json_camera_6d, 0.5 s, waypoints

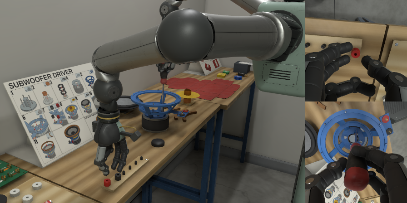R 48 -137 1239, -7 96 27, 69 24 -68, 26, tips 0 -23 145, 23 2 141, 0 21 146, -23 4 144. L -123 189 855, -2 95 31, -48 27 -84, 18, tips 0 18 145, 23 -15 147, 0 -17 146, -23 20 108. Base. Camera 1380, 3 -95 -32
{"right": {"position": [0.048, -0.137, 1.239], "rotation": [0.718, -0.134, 0.683, 0.693, 0.241, -0.680], "gripper": 0.026, "thumb": [0.000, -0.023, 0.145], "index": [0.023, 0.002, 0.141], "middle": [0.000, 0.021, 0.146], "ring": [-0.023, 0.004, 0.144]}, "left": {"position": [-0.123, 0.189, 0.855], "rotation": [0.877, 0.169, -0.449, -0.479, 0.265, -0.837], "gripper": 0.018, "thumb": [0.000, 0.018, 0.145], "index": [0.023, -0.015, 0.147], "middle": [0.000, -0.017, 0.146], "ring": [-0.023, 0.020, 0.108]}, "base": [0.000, 0.000, 0.000]}

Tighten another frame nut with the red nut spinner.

{"right": {"position": [0.050, -0.137, 1.238], "rotation": [0.929, 0.207, -0.307, -0.357, 0.279, -0.891], "gripper": 0.011, "thumb": [0.000, -0.013, 0.142], "index": [0.023, 0.003, 0.141], "middle": [0.000, 0.011, 0.142], "ring": [-0.023, 0.001, 0.143]}, "left": {"position": [-0.123, 0.189, 0.855], "rotation": [0.877, 0.169, -0.449, -0.479, 0.264, -0.837], "gripper": 0.018, "thumb": [0.000, 0.018, 0.145], "index": [0.023, -0.014, 0.147], "middle": [0.000, -0.018, 0.146], "ring": [-0.023, 0.020, 0.108]}, "base": [0.000, 0.000, 0.000]}
